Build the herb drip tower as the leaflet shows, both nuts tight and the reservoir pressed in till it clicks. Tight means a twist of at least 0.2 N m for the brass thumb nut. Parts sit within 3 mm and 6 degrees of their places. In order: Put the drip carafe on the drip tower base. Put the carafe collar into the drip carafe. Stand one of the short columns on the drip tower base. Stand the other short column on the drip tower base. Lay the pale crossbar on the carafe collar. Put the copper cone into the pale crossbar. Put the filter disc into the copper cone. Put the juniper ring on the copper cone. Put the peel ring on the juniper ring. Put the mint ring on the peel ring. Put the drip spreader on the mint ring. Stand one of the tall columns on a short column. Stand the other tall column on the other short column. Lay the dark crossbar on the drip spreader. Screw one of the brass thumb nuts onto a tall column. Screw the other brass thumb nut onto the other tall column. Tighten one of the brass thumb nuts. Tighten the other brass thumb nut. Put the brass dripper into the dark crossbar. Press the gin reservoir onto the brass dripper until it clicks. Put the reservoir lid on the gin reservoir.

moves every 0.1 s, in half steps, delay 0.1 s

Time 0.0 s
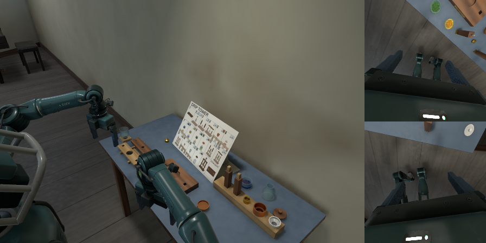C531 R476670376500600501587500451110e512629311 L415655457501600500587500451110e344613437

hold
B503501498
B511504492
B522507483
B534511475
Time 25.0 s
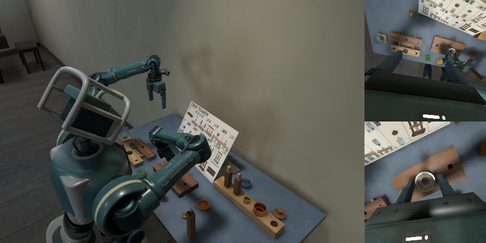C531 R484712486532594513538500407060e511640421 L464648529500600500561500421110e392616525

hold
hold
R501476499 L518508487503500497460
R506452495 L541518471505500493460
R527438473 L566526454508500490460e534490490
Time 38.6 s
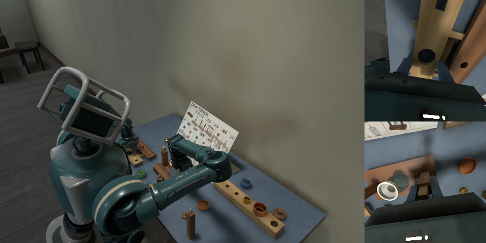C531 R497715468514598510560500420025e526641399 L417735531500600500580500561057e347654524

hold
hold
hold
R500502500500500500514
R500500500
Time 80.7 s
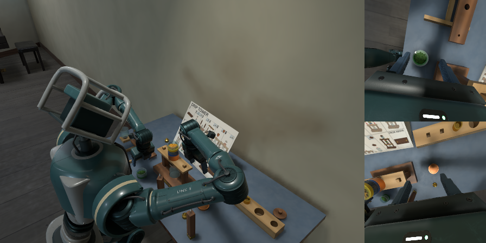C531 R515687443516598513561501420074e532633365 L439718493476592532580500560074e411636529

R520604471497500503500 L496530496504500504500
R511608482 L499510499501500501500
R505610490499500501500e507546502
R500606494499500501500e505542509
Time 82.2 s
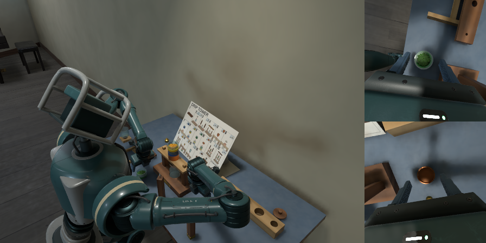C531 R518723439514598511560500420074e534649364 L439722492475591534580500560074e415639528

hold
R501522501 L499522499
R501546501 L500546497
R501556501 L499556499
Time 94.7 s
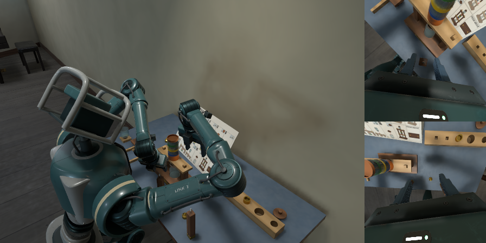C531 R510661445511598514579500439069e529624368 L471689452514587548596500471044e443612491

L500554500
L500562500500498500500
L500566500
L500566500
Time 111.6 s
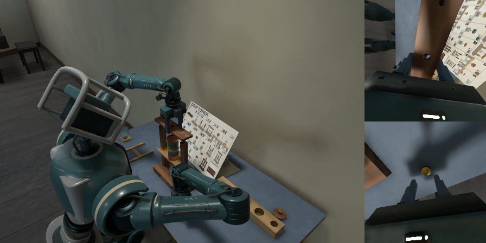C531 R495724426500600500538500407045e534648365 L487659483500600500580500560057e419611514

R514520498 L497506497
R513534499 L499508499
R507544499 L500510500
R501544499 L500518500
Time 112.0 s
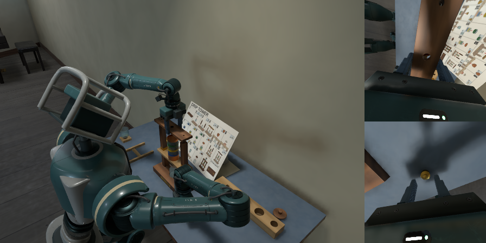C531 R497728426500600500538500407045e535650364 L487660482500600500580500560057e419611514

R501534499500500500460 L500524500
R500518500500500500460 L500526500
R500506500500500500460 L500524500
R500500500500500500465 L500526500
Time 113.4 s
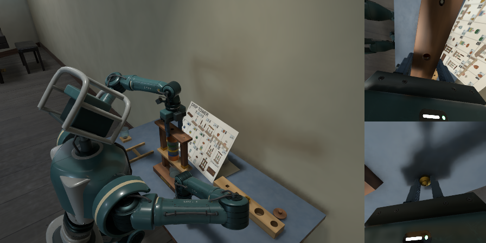C531 R497735425500600500538500407026e535654365 L486663482500600500580500560057e419613515

hold
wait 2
L500500503
hold
L500502503
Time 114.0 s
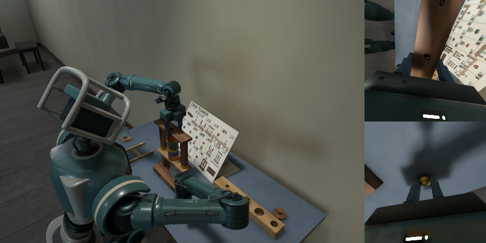C531 R497735425500600500538500407026e535654365 L486662482500600500580500560057e419613515

L500506500
L500510500
hold
hold
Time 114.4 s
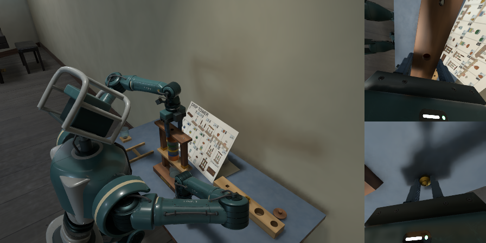C531 R497735426500600500538500407026e535654365 L486664483500600500580500560057e419613516

hold
L500508500
L500516500
L500516500
hold
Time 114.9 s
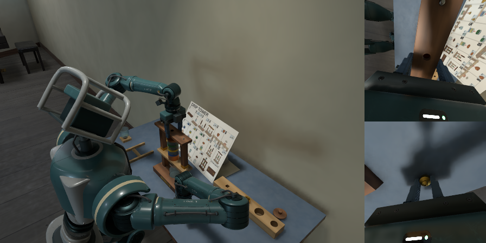C531 R497735426500600500538500407026e535654365 L486665483500600500580500560057e420614516

hold
L500502500500500500513
hold
L500500500
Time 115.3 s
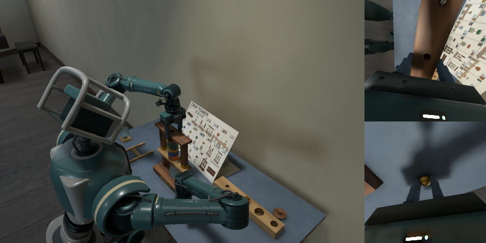C531 R497735426500600500538500407026e535654365 L486666482500600500580499560062e419614516

hold
hold
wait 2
R500476500 L500478500
R501448501500502500500 L497456506
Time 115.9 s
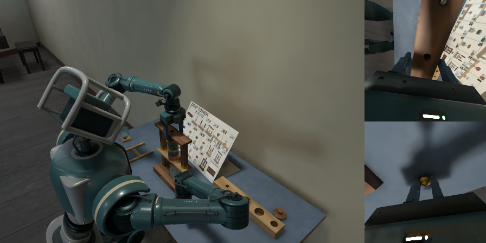C531 R497735425500600500538500407026e535653365 L486666482500600500580500560070e419614516

R500414503 L479442527500496500500e470478500
R500394503500502500500 L458448552500494500474e447484513
R499384501500502500500 L440464574500492500500e429498526
R500384503500504500500 L434484582499494501500e425514533
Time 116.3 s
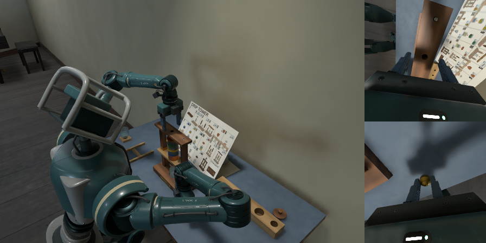C531 R498717426500600501537501407026e534643361 L481655490501600500578499563065e410611519

R501384504499504501500 L435502586499494501500e425524533
R500382508499504501500e486440494 L440514589501494501500e431528531
R501384516e486440505 L452530590501494501500e441534527
R500386527499504499500e484444518 L462546589500494500500e453538526
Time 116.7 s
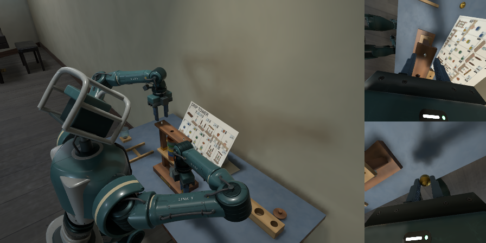C531 R497695426500600500534500406026e532634359 L469655506500600500575500566044e398615524

R500392538e483448532 L474560588500492500500e464540522
R500394548500504500500e481450542 L483568586501492501500
R501402561500504500500e479452554 L493572579501494501500
R499410574500504500500e474454567 L499578576500494500500
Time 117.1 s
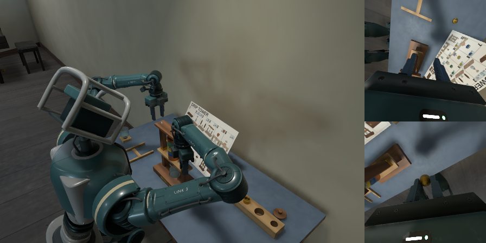C531 R497672433500600500532500405026e528623365 L464666524500600500572500569044e390623529

R497420586501504499500 L503580575501494499500
R497428592 L504582572501494499500
R498436596501504499500 L507582570500494500500
R498448596 L508582571500494500500
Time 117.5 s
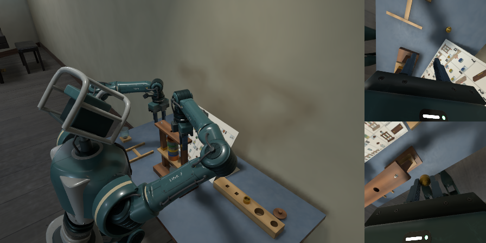C531 R497655450500600500530500405026e522614380 L464683540500600500569500572044e390631532

R498472578501504499500 L509584570501494499500
R500498554 L508584568501494499500
R502508526 L507584567501494499500
L507584567500494500500e540534502
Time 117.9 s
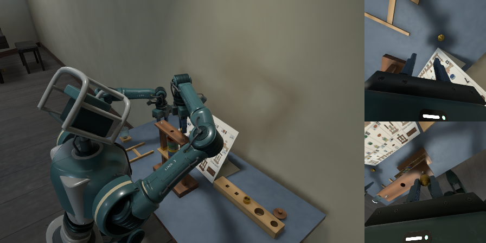C531 R496648467500600500528500404026e516612396 L466703556500600500565500576044e396641533

R500500500 L508586563500494500500
L507584556
L505570538501496499500
L505550523
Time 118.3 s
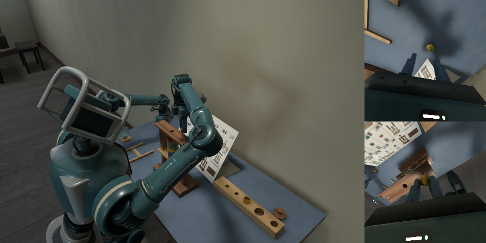C531 R497649467500600500528500404026e516612396 L467720569499600499562501578044e405649533

L505526509501498499500
R500500500
hold
hold
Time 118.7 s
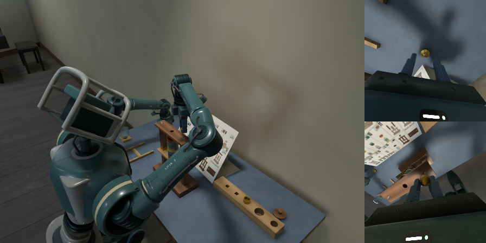C531 R497649467500600500528500404026e516612396 L468725571500600500561500579044e406652533

R499520499 L500522500
R496538498e509510495 L500544497
R499540499e509510495 L500554497
R500528500e506508497 L500546500500500500460
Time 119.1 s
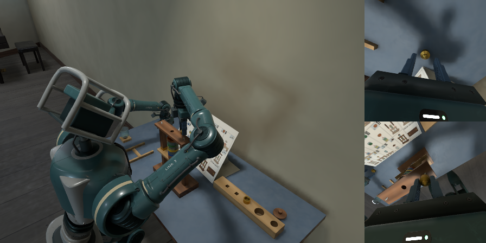C531 R496653467500600500528500404026e517613396 L468730570500600500561500579044e407654532

R500522500 L500528500500500500460
R500518500 L500512500500500500460
R499516499
R499514499
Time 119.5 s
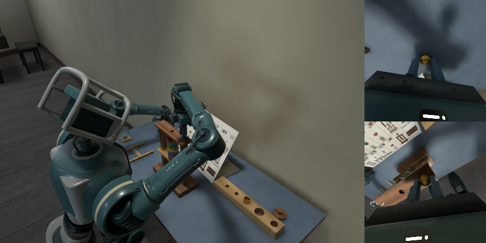C531 R496658467500600500528500404026e518615395 L468736570500600500561500579026e408657532

R500510500
L500500500
hold
hold
L500476500500490500500
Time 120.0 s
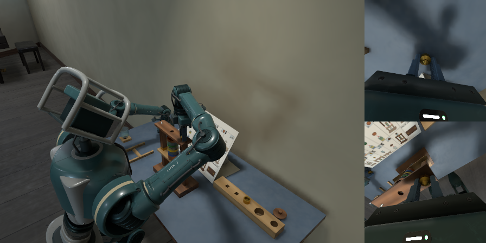C531 R496659467500600500528500404026e518615395 L468736570500600500561500579026e408657532

L501448499500478500500
L502416493501462499500
L501398486500448500500
L501390475500438500500
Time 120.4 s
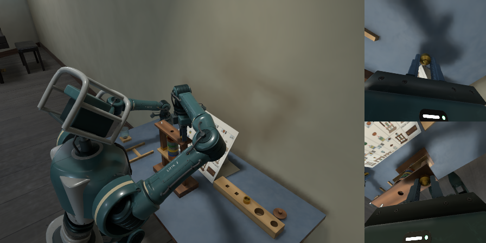C531 R496659467500600500528500404026e518615395 L468721569500600500540499592026e404649533

L502390466499436501500e476440497
L504396456499436501500e478438493
L504400448500436500500
L504406437500436500500
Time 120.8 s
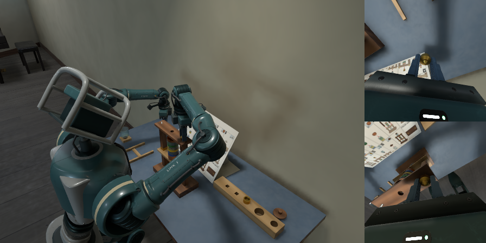C531 R496659467500600500528500404026e518615395 L468701562500600500500500600026e400640533

L505408431499438501500
L505414425499438501500
L505418420500440500500
L505422417500440500500
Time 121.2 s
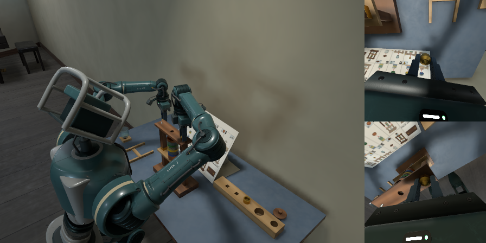C531 R496659467500600500528500404026e518615395 L469683547500600500457500590026e396630531

L507422415499440501500
L507424415499440501500e504448478
L507424415500440500500e506446473
L506424414500438500500e507448472
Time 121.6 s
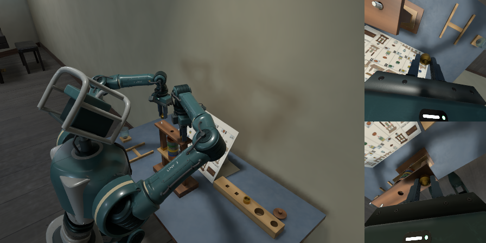C531 R496659467500600500528500404026e518615395 L470667529500600501423500564026e395620527

L506426414499436501500e511450468
L507430415499434501500e512448465
L505442420500434500500e510452464
L504468437500442500500e507464472
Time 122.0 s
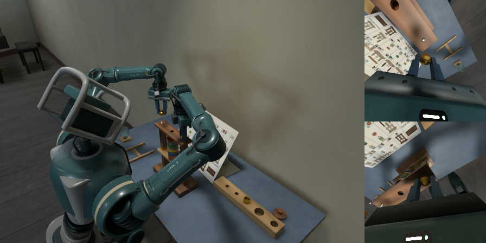C531 R496659467500600500528500404026e518615395 L470650509500600501402500518026e397607519

L503492459500454500500
L502504482499474499500
hold
L500500500
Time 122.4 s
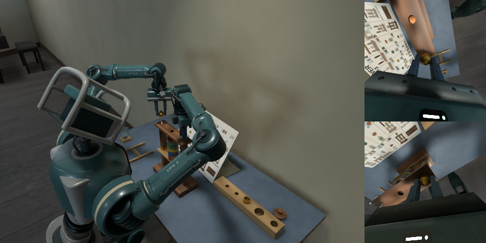C531 R496659467500600500528500404026e518615395 L471649503500600500400500496026e398604516

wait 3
L501500501
L503500503
hold
hold
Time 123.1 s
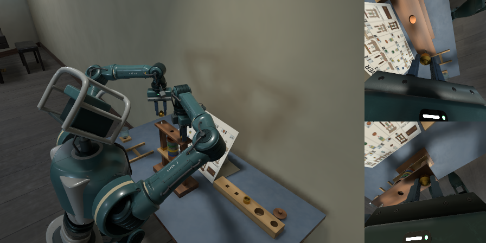C531 R496659467500600500528500404026e518615395 L471649504500600500400500497026e398604516

hold
L499520499
L499540496
L499542499
L500530500
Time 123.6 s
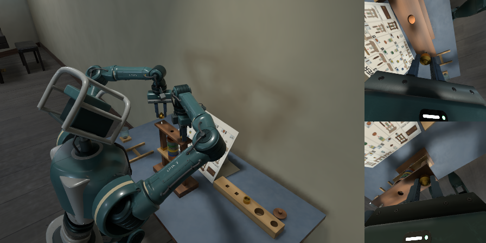C531 R496659467500600500528500404026e518615395 L471653503500600500400500497026e398605517

L500520500
L501518499
L501516501
L501516501
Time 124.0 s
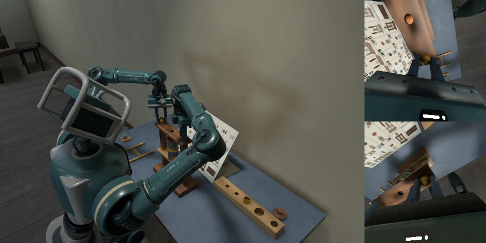C531 R496659467500600500528500404026e518615395 L471659503501600500400501497026e397607519

L500510500
hold
hold
hold
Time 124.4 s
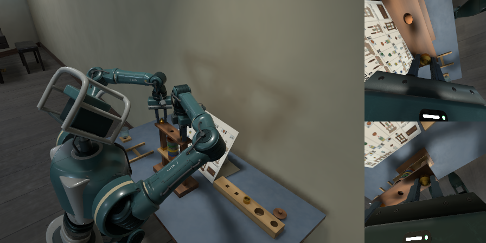C531 R496659467500600500528500404026e518615395 L471660503501600500400501497026e397607519

R501508501499508501500 L500508500499508501500
R501508501500546500500 L500508500499546501500
R500508500500588500500 L501508501499588501500
R500508500500612500500e486474494 L501508501499612501500e505522514
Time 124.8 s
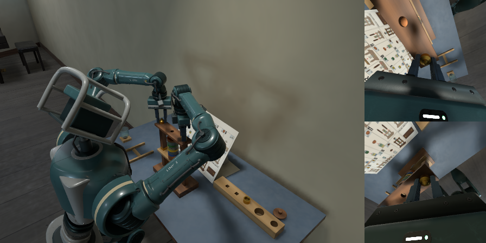C531 R496659467500600501497501400026e518614395 L471660503501600500404501527026e398610521

R503508500500616500500e483470494 L501508501499618501500e506520513
R503508500499618501500e482472495 L500508500500618500500
R503506500499618501500e482474495 L500508500500618500500
R501506499500618500500 L500508500500618503500
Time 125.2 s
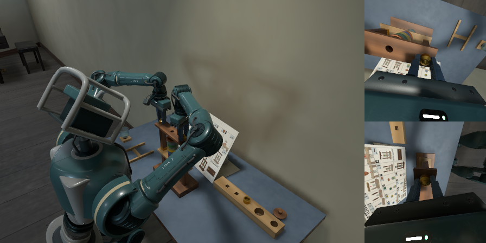C531 R496659467500600500424500435026e514608393 L471660503501600500455500589026e399614523

R501506499500618500500 L501508501500618503500
R501506499499618501500e475470496 L501508501499618501500
R501506499499618501500 L500508503499618501500
R500506500497618500500 L499508501500618500500e504520510
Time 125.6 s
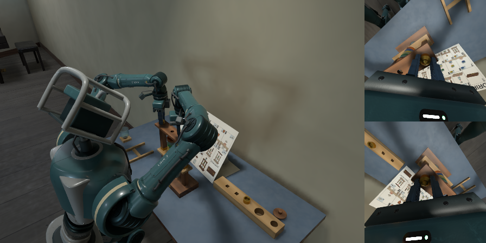C531 R496659467500600501400500502026e511603392 L471660503500600500527500596026e401618525

R500504500499616501500 L500508500500616500500e504518507
R501504499500616500500 L501508501500616500500e507518507
R501504499500618500500 L501508501499618501500e507520507
R503504500500618500500 L501506501499618501500
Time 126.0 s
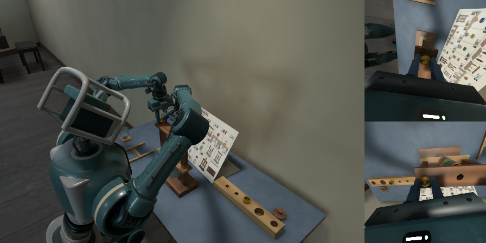C531 R496660467500600501442499582026e503596392 L471660503500600500593500536026e402622527

R501504501500618500500 L500506500500618500500
R501502501500618500500e471482504 L500506500500618500500
R500502500500618500500e489494502 L501506501499618501500
R500502500500616500500e500500500 L501506501499618501500e503504503
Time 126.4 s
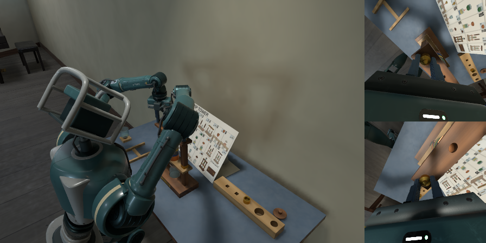C531 R496660467500600500522500597026e497592392 L471660503500600500589500455026e403626528

R501502499501616501500 L501506499500618500500e499496499
R500502500501616501500e474484504 L500506500500618500500
R501502501500610500500 L500506500499610501500
R501502501500570500500 L501506501499572501500
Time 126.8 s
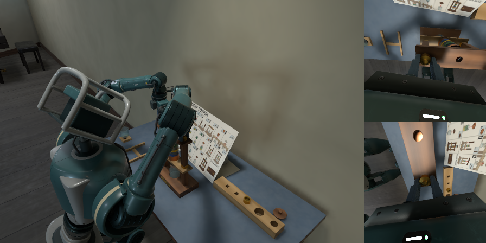C531 R496660467500600500581500558026e495591392 L471660503500600500537500407026e403626528

R501500501500528500500
L501506499500506500500
hold
R501500501500500500510 L500506500500502500510
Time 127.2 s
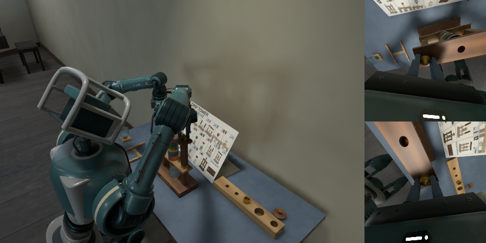C531 R496660467500600500592500539026e492589393 L471660503500600500516500401026e404628529

R503498500500500500505 L500504500500500500505
R503496500500500500507 L501500501500500500509
R500494500
R500496500501492499500 L500496500500492500500
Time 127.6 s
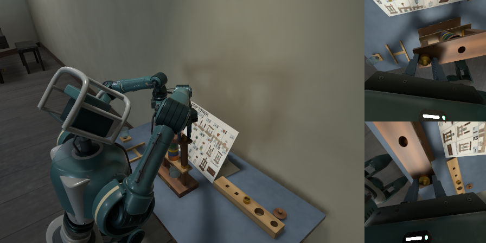C531 R497659467500600499592501539035e492589393 L471660503500600500516500401035e404628529

R500500500500452500500 L499500499500454500500
R500502500500410500500 L500500500500412500500e493484495
R500504500500388500500 L500500500500390500500
R500502500499386499500 L500498500500384500500
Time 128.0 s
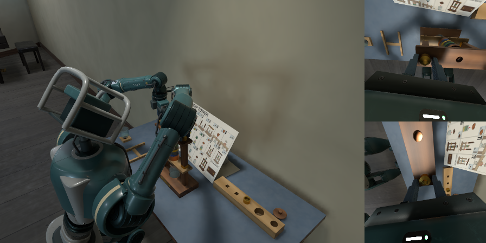C531 R496659467500600500559500580035e498592392 L471660503500600500563500422035e403625528

R499502501499384499500 L500500500500384500500e492480494
R499502501500384500500 L500502500500384500500
R499502499499384501500 L500500500501384499500
R499502499499384499500 L500500500501384499500e490482492
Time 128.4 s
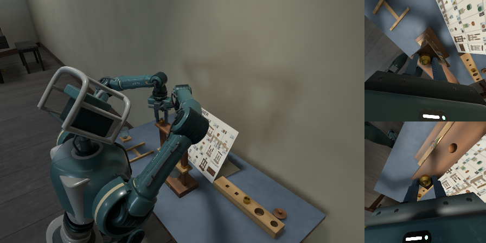C531 R496659467500600500491500600035e504597392 L471660503500600500599500484035e402622527

R499500501500384500500e524526503 L500500500500384500500
R499500501500384500500 L500500500500382500500
R500500500500384500500 L500500500500382500500
R500502500500384500500 L500500500501384499500e493478490
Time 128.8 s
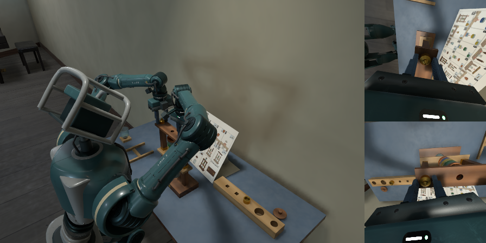C531 R496659467500600500420500560035e510603393 L471660503500600500578500563035e401618525

R500502500499384501500 L500500500501384499500
R500502500497384500500 L500500500500384500500
R500502500499384499500e515524508 L500500500500384500500e494476487
R499500501500384500500 L500500500500384500500
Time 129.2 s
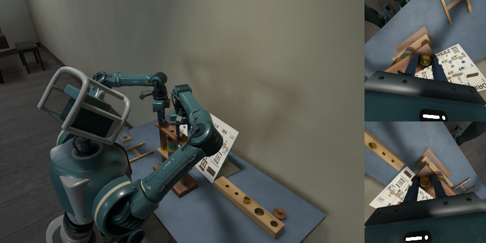C531 R497659467500600499402500481035e515610394 L471660503500600500506500600035e399614523

R497500500500384500500 L500500500501384499500
R500502500499384501500 L500502500500384500500e495474483
R500502500499384501500 L500500500501384501500
R500500500500384500500e510522505 L500498500501384501500
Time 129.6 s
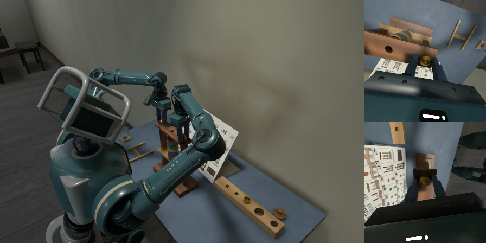C531 R497659467500600500448500415035e518615395 L471660503500600500430500571035e398609520

R499500499500382500500 L500500500501384499500
R497500500500382500500 L500500500501384499500
R499500501499384501500 L500500500500384500500
R500500500499384501500e505518509 L501500501500384500500e499484487
